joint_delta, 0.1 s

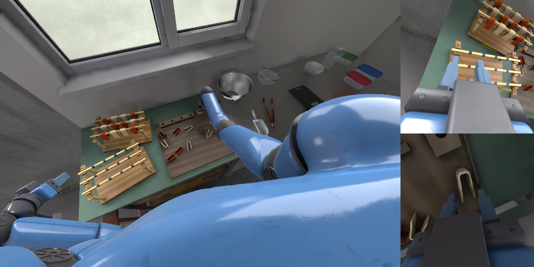R joints 8 39 47 0 -72 -89, 696 -306 43, 23 -4 -97, 96 -15 24, 42. L joints 54 2 140 37 -106 -21, 401 438 290, 72 0 -70, 14 -98 14, 34. Torso joints 718. Base. Camera 92 -26 827, 47 -19 -86, -38 -92 0

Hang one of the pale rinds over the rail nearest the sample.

R500508460499532504500 L500500500500500500500 B500500500
